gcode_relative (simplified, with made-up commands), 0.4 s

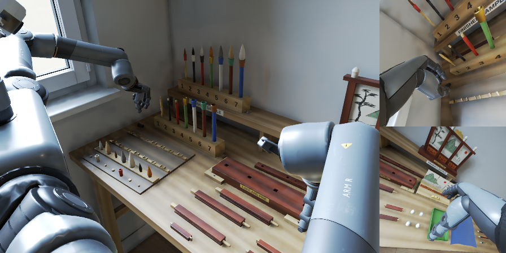R 538 -279 263, 0 0 -100, 100 0 0, 96, tips 17 -13 122, 29 106 123, 6 107 125, -18 107 121. L 497 585 151, -6 16 -99, -80 -60 -5, 21, tips 17 -28 124, 25 -66 125, 6 -66 125, -13 -40 66. Base. Camera 113 -542 711, 41 77 -49, 87 -49 -5

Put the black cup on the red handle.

T2 G91 G1 X-10.9 Y3.8 Z-5.2 A0.7 B0.7 C0.8 S20.9
